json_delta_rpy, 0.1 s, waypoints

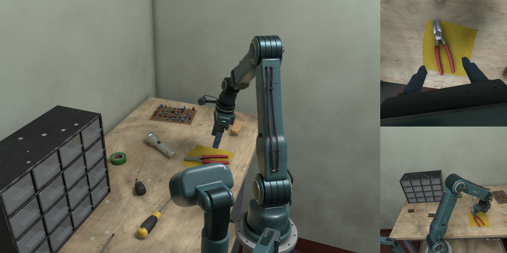R 253 -322 101, 20 7 -98, 34 -94 0, 79. Camera -58 804 804, 30 -82 -49, -94 -35 1

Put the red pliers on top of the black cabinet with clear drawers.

{"arm": {"position": {"x": 0.6, "y": 0.4, "z": 0.7}, "rotation": {"roll": -0.1, "pitch": 0.1, "yaw": 0.1}, "grip": 0.69}}
